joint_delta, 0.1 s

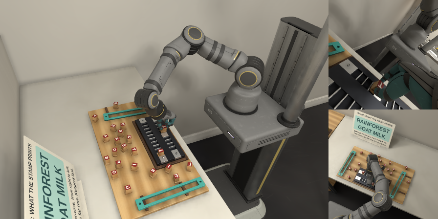R joints 45 66 69 95 -50 99 -139, 407 -17 59, 7 -14 -99, -100 -2 -7, 6, tips 13 25 104, 13 51 105, 6 37 53. Torso joints 581. Base. Camera 732 646 754, -34 -70 -63, -92 40 5

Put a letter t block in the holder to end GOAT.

R504525498468515517459494t501512496i502488496m500500500 B500500500
